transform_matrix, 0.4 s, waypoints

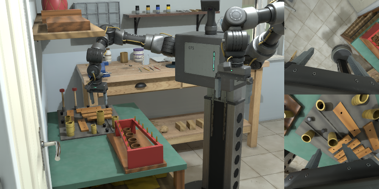R 447 -478 149, -16 -9 -98, 50 -87 0, 68. L 499 389 364, 0 0 -100, 0 -100 0, 110. Base. Camera 1559 967 740, -68 -67 -29, -70 72 -3
right matrix: 0.851 0.501 -0.157 0.447 0.493 -0.865 -0.091 -0.478 -0.182 0.000 -0.983 0.149; gripper: 0.068
left matrix: 1.000 0.000 0.000 0.499 0.000 -1.000 0.000 0.389 0.000 0.000 -1.000 0.364; gripper: 0.110
base: 0.000 0.000 0.000

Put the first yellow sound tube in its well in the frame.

right matrix: 0.967 0.024 -0.255 0.438 0.023 -1.000 -0.007 -0.490 -0.255 0.001 -0.967 0.119
